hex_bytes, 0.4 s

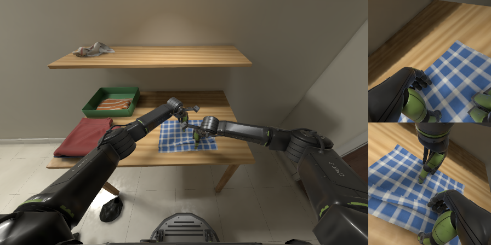R 62 569 398, -14 97 -18, 0 18 98, 60, tips 15 9 124, 21 85 125, 4 84 125, -12 85 122, -28 87 109. L 6 575 521, 9 97 -22, -18 -20 -96, 61, tips 15 -9 124, 21 -84 125, 4 -85 125, -13 -85 122, -28 -87 109. Base. Head 0 46. Camera 605, 0 72 69, 100 0 0

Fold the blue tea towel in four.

8008008008008008005E18008008008008008008008008008008008008008008007F67F28588008008005E2800800800800800800800800800800800800800800800800800800800800
